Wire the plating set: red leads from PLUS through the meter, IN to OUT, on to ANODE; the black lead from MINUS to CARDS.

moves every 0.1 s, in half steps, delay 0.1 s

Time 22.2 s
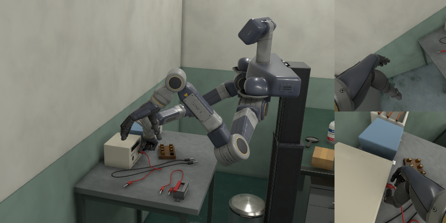C519 R471709684463593494535521591013t517527606i518567608m506544574r490541565l479540559e538655711 L482625538500600500599500489096t515512623i521394624m504394625r487393622l472396602e558631525

R517474469503484500500
R507490457504474499500
R497502447506468498500
R492504443506466501500
R491504442506464501500
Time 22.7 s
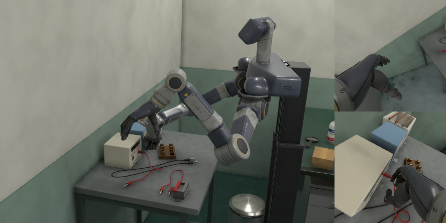C519 R472706672465593490515516598013t517527606i518567608m506544574r490540566l479540559e537653709 L482625538500600500599500489096t515512623i521394624m504394625r487393622l472396602e558631525

R492502443506464501500e487486473
R490502444506464501500
R490500444506464501500
R494500442504464502500
R492500443505464504500
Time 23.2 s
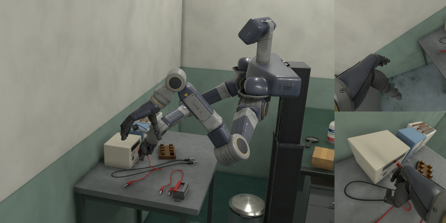C519 R470707655470594484480511597013t517527606i518567608m506544574r490540566l479540559e534651702 L482625538500600500599500489096t515512623i521394624m504394625r487393622l472396602e558631525

R492502443505464504500
R492502443505466504500e492486473
R492502443505466504500
R491506442502464503500
R492512443504464505500
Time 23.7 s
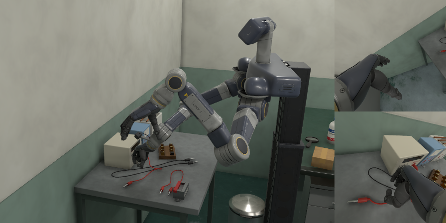C519 R467708639474594479449505586013t517527606i518567608m506544574r490540566l479540559e533648694 L482625538500600500599500489096t515512623i521394624m504394625r487393622l472396602e558631525

R492518446504466505500
R492522450504468505500
R495520464502476503500
R500512477500486503500
R503504490498492501500
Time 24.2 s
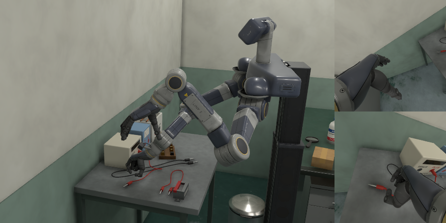C519 R464713625477594475427500568013t517527606i518567608m506544574r490540566l479540559e534649687 L482625538500600500599500489096t515512623i521394624m504394625r487393622l472396602e558631525

hold
hold
hold
hold
R498504497
R491512492501498502500
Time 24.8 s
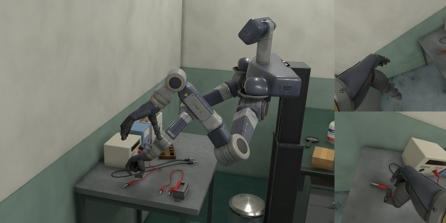C519 R464713624478594474425500566013t517527606i518567608m506544574r490540566l479540559e534649687 L482625538500600500599500489096t515512623i521394624m504394625r487393622l472396602e558631525

R486518485501496502500
R484522482500496500500
R489522486
R495518494498498501500
R500516500
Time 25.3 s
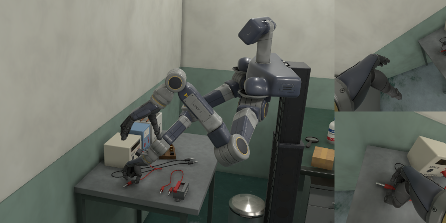C519 R461719620478594474424500565013t517527606i518567608m506544574r490540566l479540559e536649679 L482625538500600500599500489096t515512623i521394624m504394625r487393622l472396602e558631525

R502514503
R503510500
R503504500
R503504500t500500501
hold
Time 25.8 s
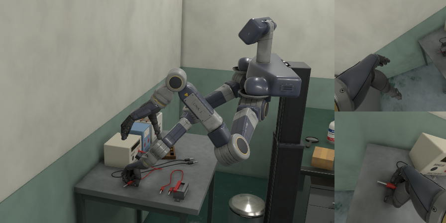C519 R460722620478594474423500564013t517528606i518567608m506544574r490540566l479540559e537650677 L482625538500600500599500489096t515512623i521394624m504394625r487393622l472396602e558631525

hold
hold
Rt500504501i500495500
hold
R502504503i500495500
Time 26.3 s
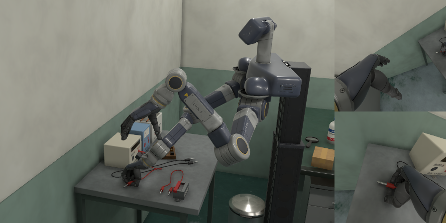C519 R460722620478594474423500564010t517529606i518564608m506544574r490540566l479540559e537650677 L482625538500600500599500489096t515512623i521394624m504394625r487393622l472396602e558631525

Ri500495500
Rt500502500i500495500
Rt500503500i500495500
Rt500504500i500498500
Rt500501499i500498499
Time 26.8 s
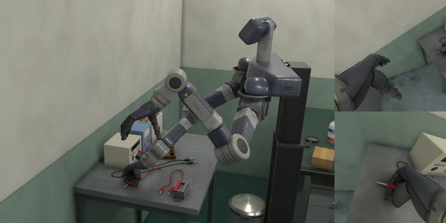C519 R460722620478594474423500564004t518532606i518558608m506544574r490540566l479540559e537650677 L482625538500600500599500489096t515512623i521394624m504394625r487393622l472396602e558631525

Rt500504498i501495497m500500497r500501498l500500498
Rt501507496i502492495r500500497
R502500503t501508497m500500497r500500497l500500497
R502494503t500508497i501491496m500500497r500500497
R503484508500502500500m500500497r500500497l501501498e490488507
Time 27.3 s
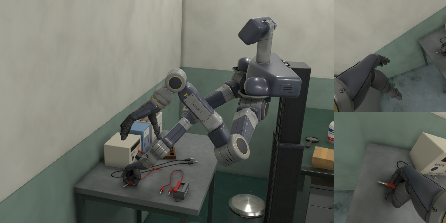C519 R460722620478594474423500564002t518534605i519557607m506544571r490540563l479540556e537650677 L482625538500600500599500489096t515512623i521394624m504394625r487393622l472396602e558631525

R508470514499506498500t500505498i501494498m500500497r500500497l501501498
R516462531499512498500t500502499i501496499m500500497r500500497l500501498
R525460549498520497500t500503498m500500497l500500498
R531462564498528497500t500504498i501494497m500500497r500501498l500500498
R533464573495532496500t500505497i501493496m500500497r500501498l500501498
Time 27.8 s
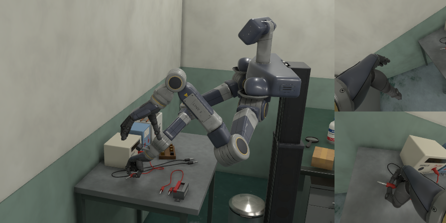C519 R464714628476594475432502573002t518534606i519558608m506544566r490540559l479541553e534648686 L482625538500600500599500489096t515512623i521394624m504394625r487393622l472396602e558631525

R534470577495534496500t500506497i501492496m500501498
R531478580496536495500t501507496i502492495r500501499l500501499e503504550
R528484579496536495500t501508496i502491495m500501499e506504548
R525486582495534496500r500501499e509508548
R526490583496534498500r499501499e515512549
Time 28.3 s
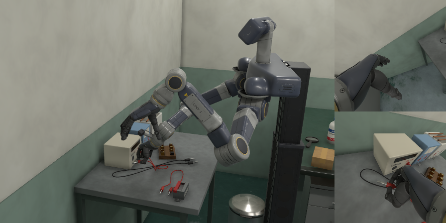C519 R472707649472594479459508591002t518534606i519557608m506545563r490542557l478542551e534651702 L482625538500600500599500489096t515512623i521394624m504394625r487393622l472396602e558631525

R526490583496534498500r499501499e515514546
R525490582494534499500e517512545
R525490582494536499500
R525490582494536499500
R525490582494534499500t500507497i501492496r500501500
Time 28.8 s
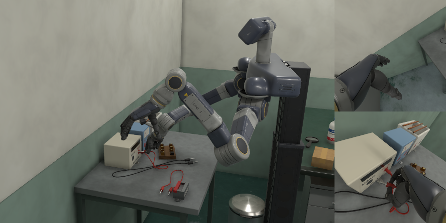C519 R478704672466593485491513599002t518534606i519557608m506545563r490542556l478542551e540654716 L482625538500600500599500489096t515512623i521394624m504394625r487393622l472396602e558631525

R523490580494534499500t500506497i501493496e523508540
R523490580494534499500t500503499i500496498e523506540
R525492579494534499500t500502499e528510537
R524494577496532501500m500500501e530510533
R521500567496528501500e527510525
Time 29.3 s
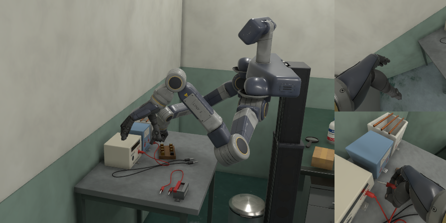C519 R484702694463592491523519595003t518534606i518558608m506545563r490543556l478542551e547658728 L482625538500600500599500489096t515512623i521394624m504394625r487393622l472396602e558631525

R516516551497522500500e522512516
R510530530500514500500
R504540512
R500540503500502500500
R500530500
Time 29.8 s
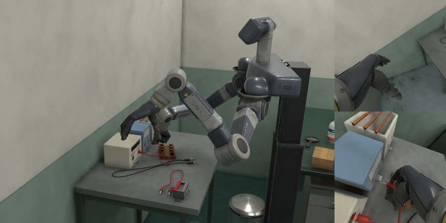C519 R486709704461592495536520591003t518534606i518558608m506545563r490543556l478542551e554662731 L482625538500600500599500489096t515512623i521394624m504394625r487393622l472396602e558631525

R503516500
hold
hold
hold
R497500502
R492500506499498498500
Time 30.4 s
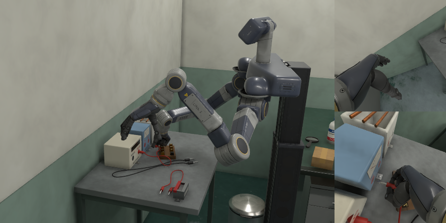C519 R486712704461592495537520591003t518534606i518558608m506545563r490543556l478542551e554663730 L482625538500600500599500489096t515512623i521394624m504394625r487393622l472396602e558631525

R489498506
R488498507
R488500507
R489500506
R491498504
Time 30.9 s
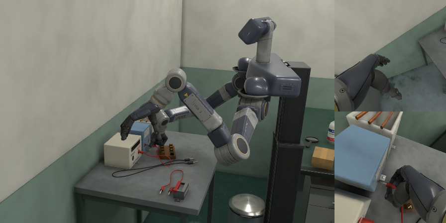C519 R482712705462592494536520591003t518534606i518558608m506545563r490543556l478542551e553662730 L482625538500600500599500489096t515512623i521394624m504394625r487393622l472396602e558631525

R495498504
hold
R501500502
hold
hold
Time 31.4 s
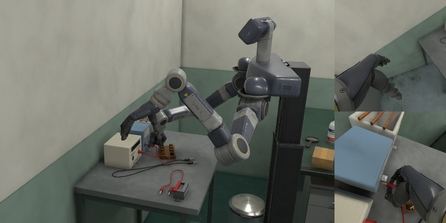C519 R481712705462592494536521591003t518534606i518558608m506545563r490543556l478542551e552662729 L482625538500600500599500489096t515512623i521394624m504394625r487393622l472396602e558631525

R500498503t500504497i501495497r500500501l501499501
R498498504t500507496i502492496e491492502
R495498504t500508495i502491495
R492498506t500509496i502489495r500500499l500500499
R488498504t501510495i502488494
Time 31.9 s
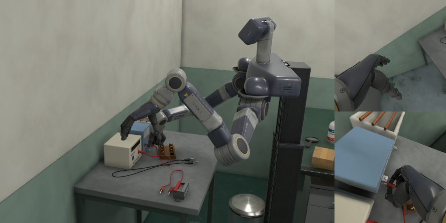C519 R480712706462592494536520591002t517534606i519557608m506545563r490543557l479541552e551661730 L482625538500600500599500489096t515512623i521394624m504394625r487393622l472396602e558631525

R485498507t502512494i502487493m500500499
R480498507t503514493i501485491
R480498507t503516491i500483489
R479498509t504518489i504482488l500501500
R476498511t505520488i504481487
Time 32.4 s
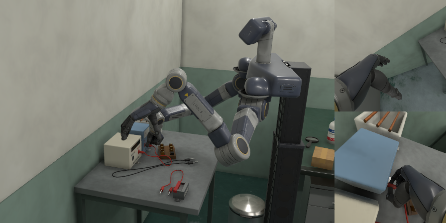C519 R477712707463593494536520591001t515535605i519557608m506545563r490543556l478541551e549659729 L482625538500600500599500489096t515512623i521394624m504394625r487393622l472396602e558631525

R476498511
R480500507t506520488
hold
hold
R498498504
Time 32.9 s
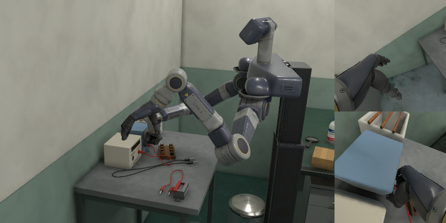C519 R474712707462592494536520591001t515535605i519557608m506545562r490543556l478542551e548658727 L482625538500600500599500489096t515512623i521394624m504394625r487393622l472396602e558631525

R504498502
R504498502
hold
hold
Rt503515491i503485490
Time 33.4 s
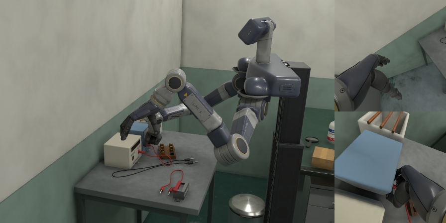C519 R475712707462592494536520591001t516535606i519557608m506545562r490543556l478542551e548659728 L481625538500600500599500489096t515512623i521394624m504394625r487393622l472396602e558631525

R501498502t501506497i501494497
Rt500499500i500501500
Rt500498500i500502500
Rt500496501i500502499
Rt500495501i500503499
Rt501493502i499508500m500499505r500498503l501498502
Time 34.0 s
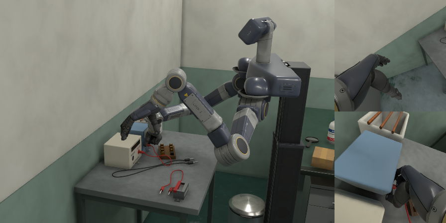C519 R475712707462592494536520591005t516532606i519559608m506545562r490543556l478542551e548659728 L482625538500600500599500489096t515512623i521394624m504394625r487393622l472396602e558631525

Rt502497499i499506500m500499506r500498506l500499503
Rt501499499m500500506r500500505l500499504
Rt501501499m500500506r500500503l500499503
Rm500500505r500500502l501498504
R504500502m500499504r500500502
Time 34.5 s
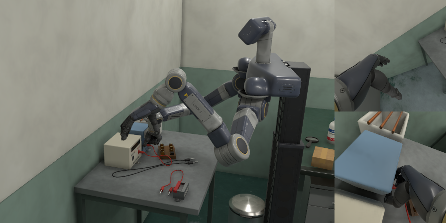C519 R475712707462592494536520591013t517527606i518566607m506544570r490542562l478540555e548659728 L482625538500600500599500489096t515512623i521394624m504394625r487393622l472396602e558631525

Rr500500502l501499503
R506496501r500500502
R509488498
R518476497r500499501
R524468492500498500500r500499501e501492512
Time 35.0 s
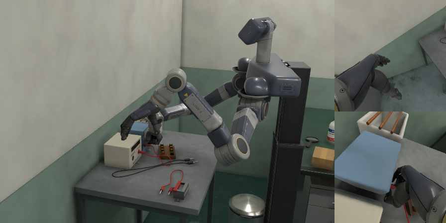C519 R476711707462592494536521591012t517528606i518566607m506543574r490541565l479538559e549659728 L482625538500600500599500489096t515512623i521394624m504394625r487393622l472396602e558631525

R527470479502490499500
R526474465502484499500
R524488449502474499500
R518500438504468499500
R515504433504464499500e489498486
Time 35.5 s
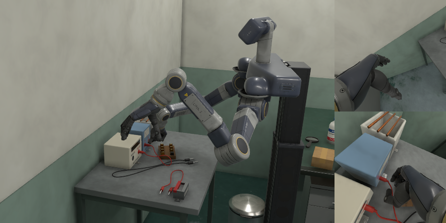C519 R482704699464593491524519595012t517528606i518566607m506543574r490540566l479538559e550659730 L482625538500600500599500489096t515512623i521394624m504394625r487393622l472396602e558631525

R516502432504464499500e487494487
R517502434504464499500e488496484
R516502432503464500500e487498483
R515502433504464502500e485496481
R515500433504464502500e485496481
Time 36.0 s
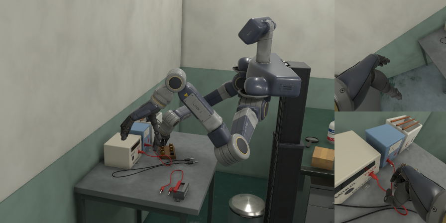C519 R486706679469593483491515598012t517528606i518566607m506543574r490540566l479538559e547658726 L482625538500600500599500489096t515512623i521394624m504394625r487393622l472396602e558631525

R515500433504464502500e486494478
R516502432504464502500e486494478
R516502432504464502500e485494477
R516502435502464503500e485494477
R515500433502464503500e485492477
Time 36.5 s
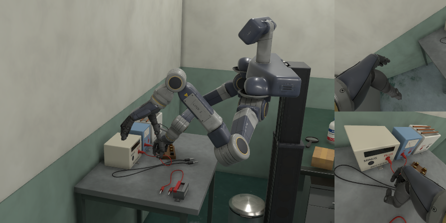C519 R490706660474594478457510590012t517528606i518566607m506543574r490540566l479538559e542657719 L482625538500600500599500489096t515512623i521394624m504394625r487393622l472396602e558631525

R516500432502464503500e485492474
R516502432502464503500e487492473
R515502433502464503500e487490473
R515500433502464503500e487490473
R517502434502464503500e488492471
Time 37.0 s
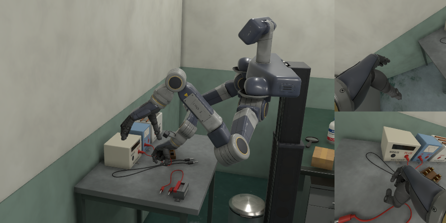C519 R494707640480594472429506570012t517528606i518566607m506543574r490540566l479538559e538654712 L482625538500600500599500489096t515512623i521394624m504394625r487393622l472396602e558631525

R517506434501464504500e491494472
R515510433501464504500e491494472
R514518436501466504500e493496470
R514524442501468504500e495498471
R512520456500476503500
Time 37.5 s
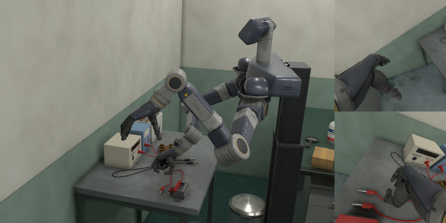C519 R498710621487594469409501542012t517528606i518566607m506543574r490540566l479538559e536653704 L482625538500600500599500489096t515512623i521394624m504394625r487393622l472396602e558631525

R509512473498484501500
R504506489
hold
hold
hold
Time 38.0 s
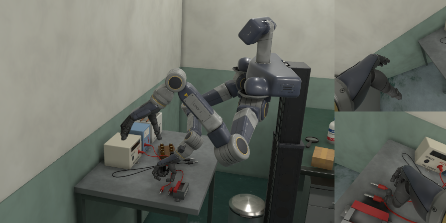C519 R500713614490594467405500530012t517528606i518566607m506543574r490540566l479538559e536653700 L482625538500600500599500489096t515512623i521394624m504394625r487393622l472396602e558631525

R500506493500492500500
R498514484500484500500
R493520478500478500500
R492524476498476501500
R492518486498484501500
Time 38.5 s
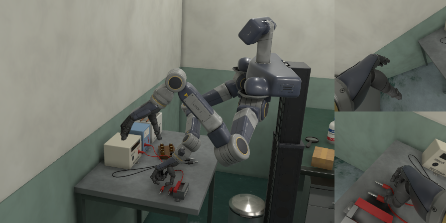C519 R499717610495594467401500517012t517528606i518566607m506543574r490540566l479538559e535653700 L482625538500600500599500489096t515512623i521394624m504394625r487393622l472396602e558631525

R492510499500494500500e496494495
R491506504
R489506506
R492508506
R494512505
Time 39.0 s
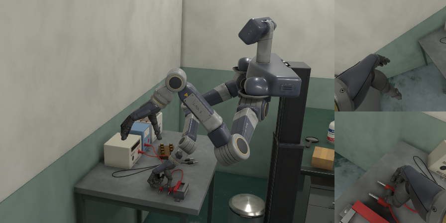C519 R496720609496594466401500512012t518528606i518566607m506543574r490540566l479538559e535652699 L482625538500600500599500489096t515512623i521394624m504394625r487393622l472396602e558631525

R496512505
R500508503
hold
hold
hold
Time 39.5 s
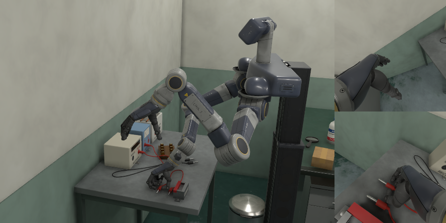C519 R495722610496594466401500512012t518528606i518566607m506543574r490540566l479538559e536653699 L482625538500600500599500489096t515512623i521394624m504394625r487393622l472396602e558631525

Rt500504501i500496501
hold
Ri500495500
Rt499503500i500495500
Ri500495500
Ri501495500
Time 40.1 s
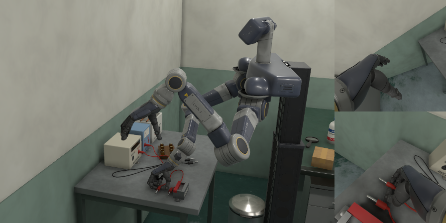C519 R495722610496594466401500512005t518532606i518560608m507543574r490540566l479538559e536653699 L482625538500600500599500489096t515512623i521394624m504394625r487393622l472396602e558631525

Rt499499500i500499500
Rt500502498i501497498m500500499r500500499l500501499
Rt500506497i501494497m500500497r500500497l500501498
Rt500509496i501493496l501500497
Rt501507497m500500497r500500497l501501497
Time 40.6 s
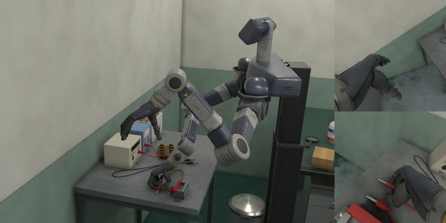C519 R494722610496594466401500512002t518533605i519558607m507543572r490540564l479539558e536653699 L482625538500600500599500489096t515512623i521394624m504394625r487393622l472396602e558631525

R504496502t501508497i502491496m500500497r500500497
R502488503m500500497r500500497l500500498
R497474510500504500500t501506498i501493497m500500497r500500497l500500498
R494464522500510500500t501504498i500495498m500500497l500500498e493486513
R488460540499518498500t501503499i500496499m500500497r500501497l500501498e493484523
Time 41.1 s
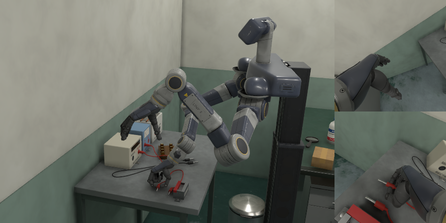C519 R494719611495594466401500515002t518534606i519557608m507543567r490540559l479540554e535653700 L482625538500600500599500489096t515512623i521394624m504394625r487393622l472396602e558631525

R482462556498526497500m500500497e497490530
R478460567499534496500i501496497m500501498l500501499e499490531
R476460571499536496500t500504498i501495497r499501499l500501499e500490530
R475460572499536496500t500505497i501494496m500501499e501492532
R475460572500536497500t500506497i501493496m500501499r500501499e502492529
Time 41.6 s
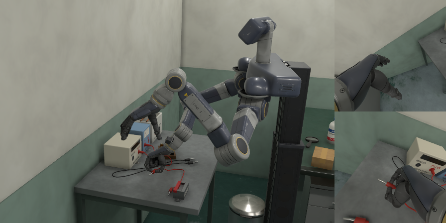C519 R488708628489594467409504542002t518534606i519558608m507544564r490541557l478541552e535649708 L482625538500600500599500489096t515512623i521394624m504394625r487393622l472396602e558631525

R477462573498536497500t501507497i502492496r500502499e502490529
R480464573498536497500t501508496i502491495e502490529
R486468574498536497500t501507497i501492496e506496528
R493474576498534497500t501506497i501493496e509498528
R498478577498534497500t501504498i501494497e511500532
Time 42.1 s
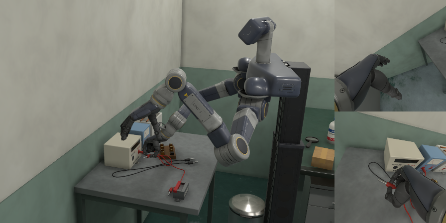C519 R481698648481594470429508570002t518534606i518557608m507545563r490543556l478542551e536647717 L482625538500600500599500489096t515512623i521394624m504394625r487393622l472396602e558631525

R501482577498536497500i501495497e512502529
R504482578498536497500t500503499i500496498e513502527
R504482578499536498500e515502529
R504482578497536500500e516502528
R504484578496536498500i501495497e516502528
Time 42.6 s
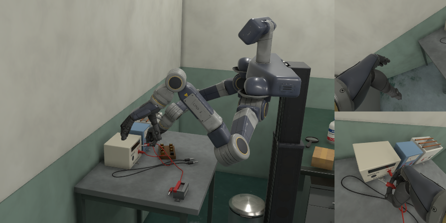C519 R481693669474593476457511590003t518534606i518558608m507545563r490543556l478542551e540648726 L482625538500600500599500489096t515512623i521394624m504394625r487393622l472396602e558631525

R505486576496536498500e518504527
R508488577497536500500i501496498e519506525
R514492575497536500500e522508526
R519498574496536498500m500500501r500500501e525510526
R520500575496536498500e527510525
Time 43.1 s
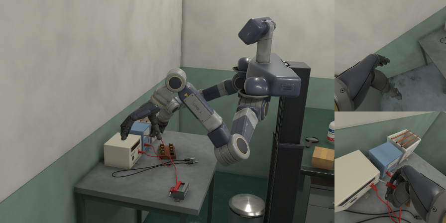C519 R483690690467593482490515598003t518533606i519558608m507545563r490543556l478542551e546649734 L482625538500600500599500489096t515512623i521394624m504394625r487393622l472396602e558631525

R520500575496536501500e527510525
R521502574496536501500e528512524
R522502571497534500500e529512521
R519506568498532501500e526510518
R518514559498528501500
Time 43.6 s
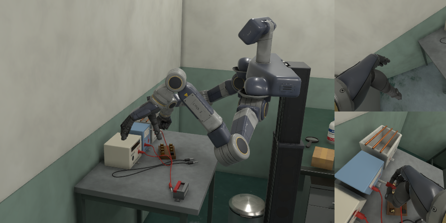C519 R488691711462592491523519595003t518533606i519558608m507545564r490543557l478542551e554653742 L482625538500600500599500489096t515512623i521394624m504394625r487393622l472396602e558631525

R512528539497520500500
R507540520500512500500
R506550508
R503556500500502500500e512516493
R504556499e510514493
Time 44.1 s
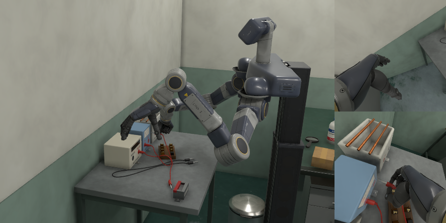C519 R490701718461592495536520591003t518534606i519558608m507545564r490543557l478542551e560658743 L482625538500600500599500489096t515512623i521394624m504394625r487393622l472396602e558631525

R504550499t501503498i501495497e510516493
R503538500m500500499r500500499e507514492
R503522500e504508495
R503510500i500496498e502502499
hold
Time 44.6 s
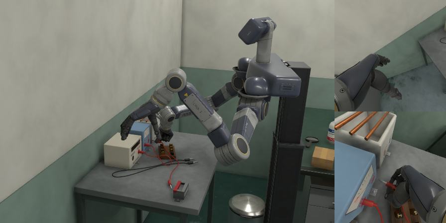C519 R490712718461592495536520591003t519534606i519558608m507545563r490543556l478542551e562661741 L482625538500600500599500489096t515512623i521394624m504394625r487393622l472396602e558631525

hold
hold
hold
hold
hold
